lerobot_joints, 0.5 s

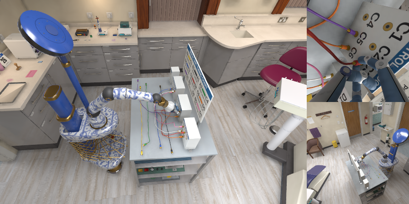R joints 24 32 23 76 -10 29 -4, 757 -78 1009, 72 2 -70, 70 3 72, 18, tips 0 29 102, 11 2 145, -11 1 144. Torso joints 411. Base. Camera 496 -793 1968, 6 65 -75, 100 -7 2
{"j1.pos": 23.9, "j2.pos": 32.1, "j3.pos": 23.2, "j4.pos": 76.0, "j5.pos": -9.8, "j6.pos": 28.7, "j7.pos": -4.5, "grip.pos": 12, "thumb_x.pos": 0.0, "thumb_y.pos": 28.5, "thumb_z.pos": 102.2, "index_x.pos": 11.0, "index_y.pos": 2.1, "index_z.pos": 144.8, "middle_x.pos": -10.8, "middle_y.pos": 1.3, "middle_z.pos": 144.3, "t1.pos": 410.5, "forward.pos": 0.0, "left.pos": 0.0, "turn_left.pos": 0.0}

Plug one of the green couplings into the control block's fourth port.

{"j1.pos": 24.2, "j2.pos": 31.5, "j3.pos": 23.4, "j4.pos": 76.7, "j5.pos": -9.6, "j6.pos": 28.6, "j7.pos": -4.6, "grip.pos": 22, "thumb_x.pos": 0.0, "thumb_y.pos": 28.4, "thumb_z.pos": 102.3, "index_x.pos": 17.7, "index_y.pos": 8.4, "index_z.pos": 145.4, "middle_x.pos": -17.6, "middle_y.pos": 8.4, "middle_z.pos": 145.7, "t1.pos": 410.6, "forward.pos": -0.5, "left.pos": 0.0, "turn_left.pos": 0.0}
